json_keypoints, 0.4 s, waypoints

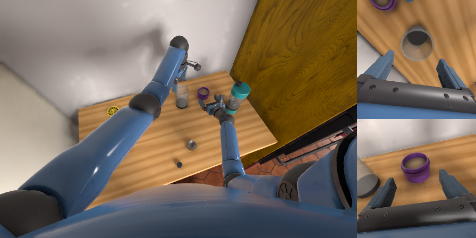R 645 -239 42, 91 20 -36, 21 -98 0, 94. L 663 -64 177, 0 0 -100, -86 51 0, 94. Base. Camera 96 -6 795, 49 -5 -87, -9 -100 0
{"right": {"points": [535.6, -263.1, 85.7, 632.6, -183.3, 42.3, 657.1, -294.7, 42.2]}, "left": {"points": [663.6, -63.5, 297.3, 614.4, -34.5, 177.3, 712.5, -92.7, 177.2]}, "base": [0.0, 0.0, 0.000]}

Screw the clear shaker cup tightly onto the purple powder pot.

{"right": {"points": [580.0, -252.5, 68.3, 677.0, -173.1, 24.3, 701.0, -284.6, 23.8]}, "left": {"points": [656.0, -79.8, 270.6, 602.0, -60.7, 150.7, 709.4, -99.0, 150.5]}}
